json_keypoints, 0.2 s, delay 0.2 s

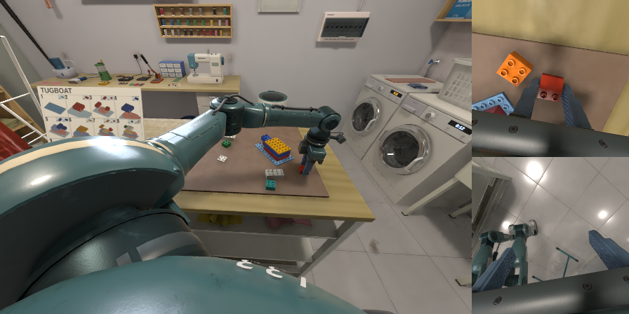R 301 -413 229, 0 0 -100, 0 -100 0, 110. L 582 175 30, -1 1 -100, -80 -60 0, 36. Base. Head 45 41. Camera 89 59 463, 53 53 -66, 71 -71 0
{"right": {"points": [301.5, -413.4, 349.2, 301.4, -348.3, 229.3, 301.5, -478.3, 229.2]}, "left": {"points": [583.1, 173.7, 149.6, 559.8, 158.3, 29.6, 604.7, 191.6, 29.7]}, "base": [0.0, 0.0, 0.000], "head": [0.784, 0.719]}

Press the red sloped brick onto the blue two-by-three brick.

{"left": {"points": [583.1, 173.7, 154.6, 574.2, 168.7, 34.7, 590.3, 181.2, 34.7]}}
